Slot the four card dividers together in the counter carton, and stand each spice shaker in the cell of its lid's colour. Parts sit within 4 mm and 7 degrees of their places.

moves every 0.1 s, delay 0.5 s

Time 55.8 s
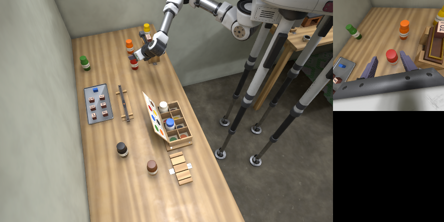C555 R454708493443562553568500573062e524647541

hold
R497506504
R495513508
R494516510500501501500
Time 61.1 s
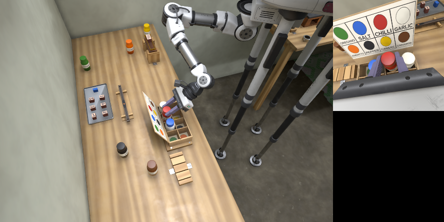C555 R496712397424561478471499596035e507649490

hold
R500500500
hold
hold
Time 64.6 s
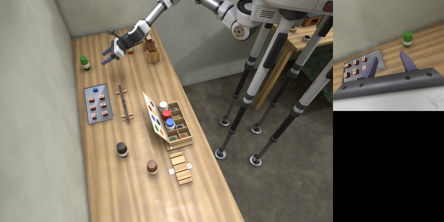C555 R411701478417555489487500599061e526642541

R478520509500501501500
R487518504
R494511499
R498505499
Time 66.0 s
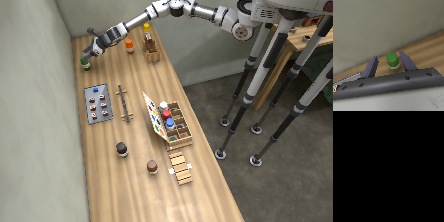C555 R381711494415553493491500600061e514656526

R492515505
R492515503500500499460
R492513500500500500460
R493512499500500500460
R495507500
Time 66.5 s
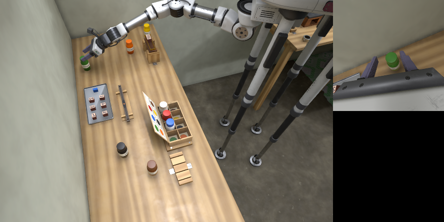C555 R381712495415553493491500600061e514657526

R498502500500500500460
R500500501500501500463
hold
R500500500500500500500
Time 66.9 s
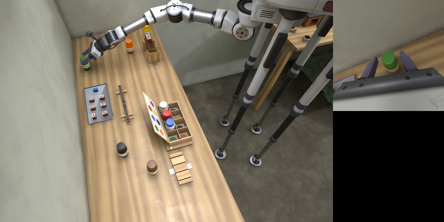C555 R377718496416553492491500600058e512662521

hold
hold
hold
R501491498
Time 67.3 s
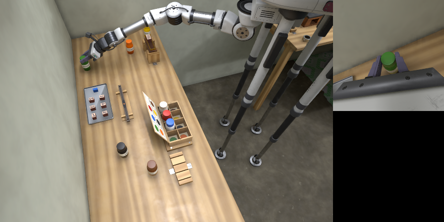C555 R377719496416553493492500600035e511664519

R504481495e502483505
R512470489500499500500e506470512
R521466481
R528465473500498500500
R533468467
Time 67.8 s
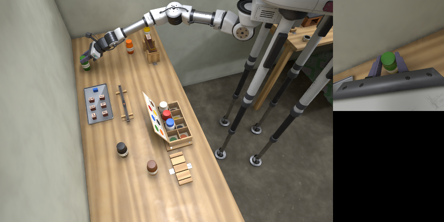C555 R377719496416553493492500600035e511664520

R536472465500498500500
R538474463500498500500e511474510
R539476463500498499500e510474506
R539477462500498499500e509476503
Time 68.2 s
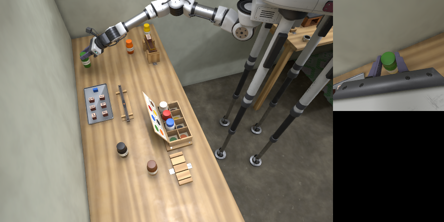C555 R382706490416553492491500600035e514653524

R538478462500498500500e507486504
R538478462500498500500e505494505
R538477462500498500500e504494503
R539477462500498500500e502498502
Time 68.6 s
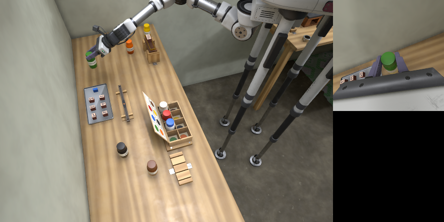C555 R397695476416553490488500599035e519642530

R539478462500498500500e500497498
R538480463500498500500e497500495
R538480462500497500500e495502493
R539481462
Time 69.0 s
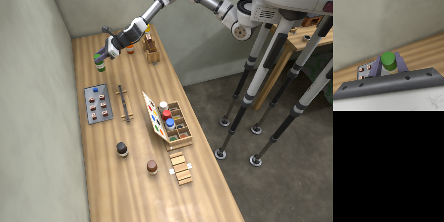C555 R413686460416553488486500599035e522635532

R539483462500498500500e492500485
R540484461501498500500e490504483
R540486462500498500500
R540488462500498500500
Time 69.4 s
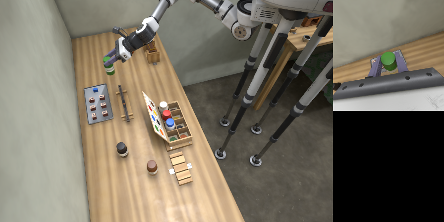C555 R429677444416553486483500599035e522634532

R540489461500498500500
R540491460500498500500e487503469
R540493460500498500500e486507466
R540497461500498499500
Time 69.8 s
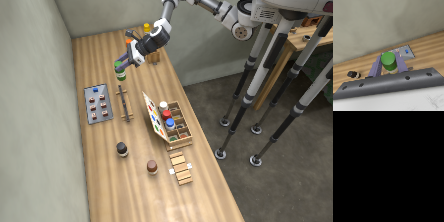C555 R446670428417553483480500598035e519634527

R541499460
R541502460500498500500
R541506460500498500500
R540510461500498500500
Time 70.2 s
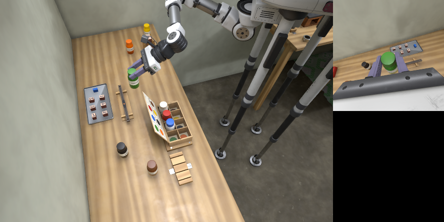C555 R463666412417553481478500597035e515633516

R539515462500498500500
R537521464500498500500
R532529469500498499500
R527535474e502512463
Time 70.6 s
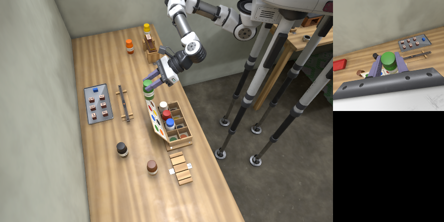C555 R480666395418553479475500597035e512632499

R519539482500499500500e503509471
R512539488500499500500e501511480
R507539493e499517486
R505538496e498519489
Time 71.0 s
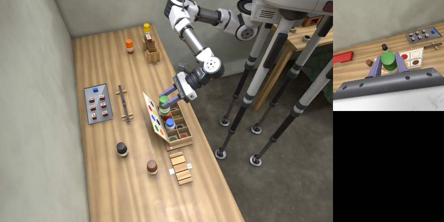C555 R496673379418553476472500596035e511634480

R503531498
R501522499
R500512500
hold
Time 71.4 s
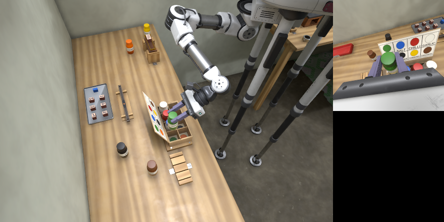C555 R503689372419553475471500596035e512638467

hold
hold
hold
hold
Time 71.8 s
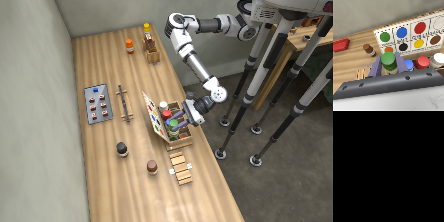C555 R504701371419553475471500596035e511645464

hold
R500499501
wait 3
R500507499501500501500
R501515499501501502500
R501522499
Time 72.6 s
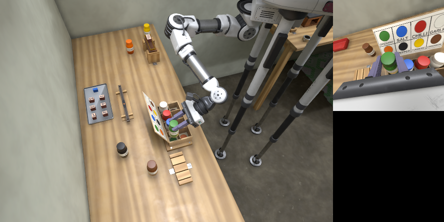C555 R504701372419553475471500596035e511646464

R501524500
R500526500
R500525500
R500520500
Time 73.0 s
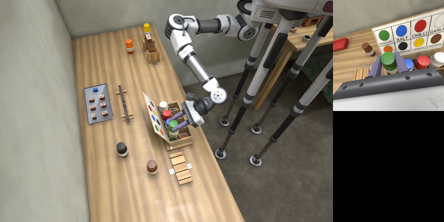C555 R504703372418553476471499596035e511646463

R500513500500500500510
R500508500500500500507
hold
hold
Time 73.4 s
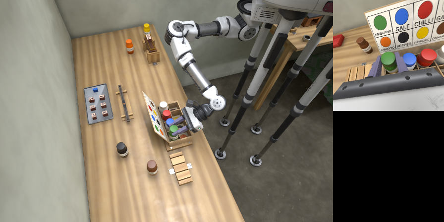C555 R504713371418552477472499596035e511652461

hold
hold
hold
hold
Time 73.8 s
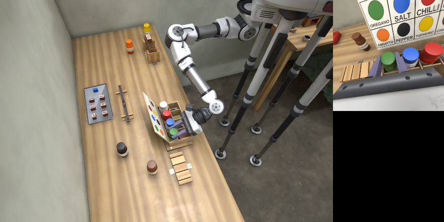C555 R504718371418552477472499596035e511656459

hold
R502492501
R504484501e501486501
R505476500e501483502
R506474497501500500519
R506477483501500499500
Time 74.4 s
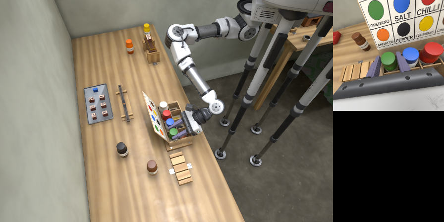C555 R504718371418552476472499596042e511656459

R507482467500500498500
R504486455500499498500
R498490450500499498500
R486492451500500498500
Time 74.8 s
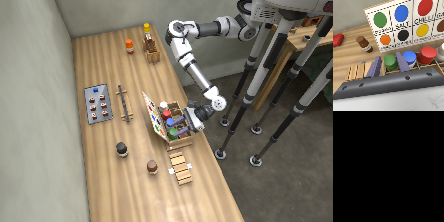C555 R505711371418552476472499596042e511651460

R475493455500500497500
R465496464500499497500
R460501472
R465512481500499499500
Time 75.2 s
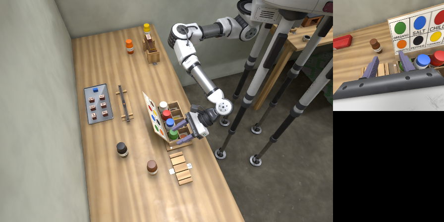C555 R508703357419554476471499596061e515649452

R474522488
R484524493
R490519497
R495511499
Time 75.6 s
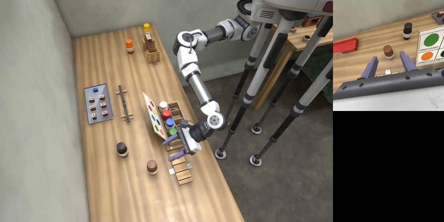C555 R497701340421557477471499596061e520652441

hold
hold
hold
R496506500
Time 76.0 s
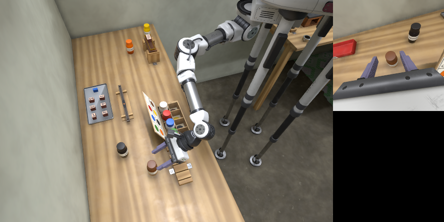C555 R487709335422558477471499596061e521657438

R491513500499501500500
R490516499
R491514498499500500460
R492512498500500500460e501504498
R493511499500500500460
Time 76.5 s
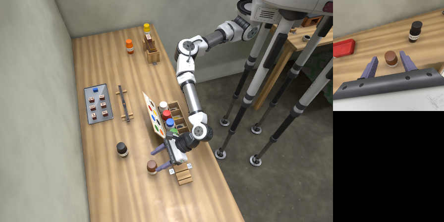C555 R486711335422558476470499596061e521659438

R496507499
hold
R500499499500500500460
R501499500500500500462
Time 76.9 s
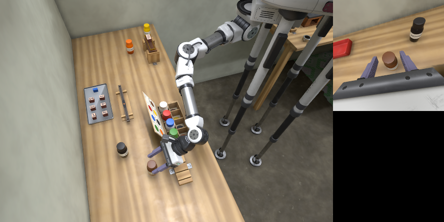C555 R482717335422557476471500596061e522662437

hold
R500500500
hold
hold
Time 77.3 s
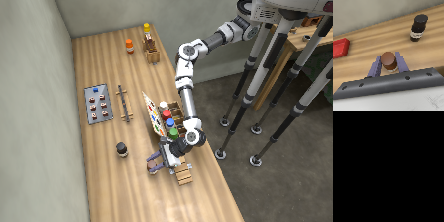C555 R480719335422557476471500596036e522663436

R500490500
R500479500
R501464501
R503456502
R506448505
R511447509
